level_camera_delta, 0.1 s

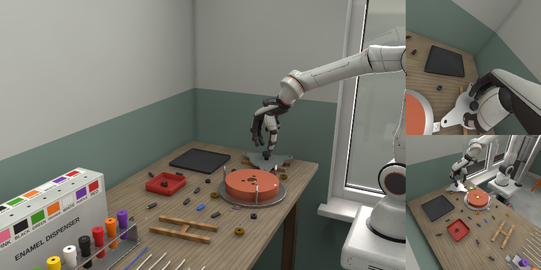R 240 536 1433, 0 100 -2, -46 2 89, 47, tips 21 33 176, 33 101 178, 9 101 178, -14 57 93, -30 56 84. Base. Camera 648, 0 33 95, 100 1 0

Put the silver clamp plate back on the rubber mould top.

R509499523501500500502t500498501i500500500m500501500r500500501l500500501 B500500500
